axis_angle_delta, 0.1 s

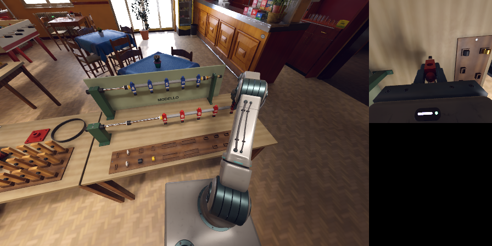R 661 -290 137, 0 0 -100, -99 -13 0, 23. Base. Camera 1 143 765, 65 -6 -76, -9 -100 0

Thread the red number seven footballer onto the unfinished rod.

position: -0.1 0.3 0.0; gripper: 0.0
base: 0.0 0.0 0.0
